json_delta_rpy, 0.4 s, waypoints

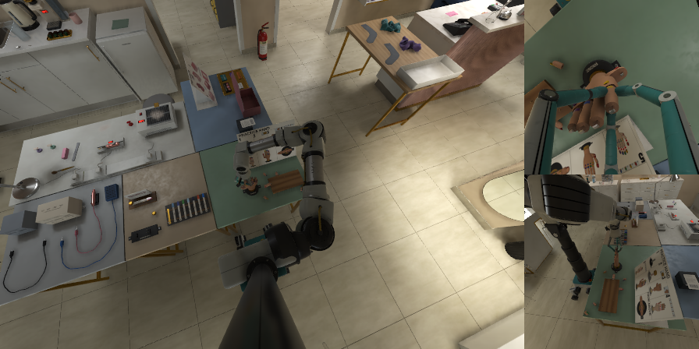R 449 -59 176, 4 1 -100, 91 41 4, 12, tips 0 -13 198, 10 6 199, -11 5 199. Base. Camera 28 -27 1235, 38 -13 -92, -34 -94 0

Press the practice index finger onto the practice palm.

{"arm": {"position": {"x": -0.7, "y": -0.5, "z": -3.2}, "rotation": {"roll": -0.1, "pitch": 0.2, "yaw": 0.0}, "grip": 0.00, "thumb": {"thumb_x": 0.0, "thumb_y": 14.4, "thumb_z": -4.6}, "index": {"index_x": -20.0, "index_y": -11.8, "index_z": -8.9}, "middle": {"middle_x": 20.9, "middle_y": -10.8, "middle_z": -8.9}}, "base": {"forward": -0.1, "left": 0.1, "turn_left": 0.0}}
